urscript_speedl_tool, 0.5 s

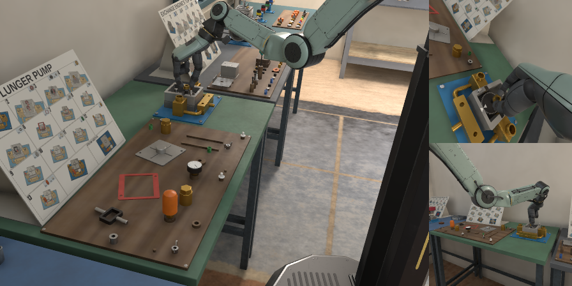R -67 570 1459, 0 100 0, -97 0 -24, 6, tips 20 38 149, 21 73 150, 8 54 76, -13 52 68. Base. Camera 1458, 3 48 88, 100 -6 0

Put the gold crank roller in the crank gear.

speedl(in_tool([0.001, -0.001, 0.009, 0.00, 0.00, 0.00]), a=5)
rq_move(255)
set_thumb([0.000, 0.000, 0.000])
set_index([0.000, 0.000, 0.000])
set_middle([0.000, 0.000, 0.000])
set_ring([0.000, 0.000, 0.000])
set_base([0.000, 0.000, 0.000])
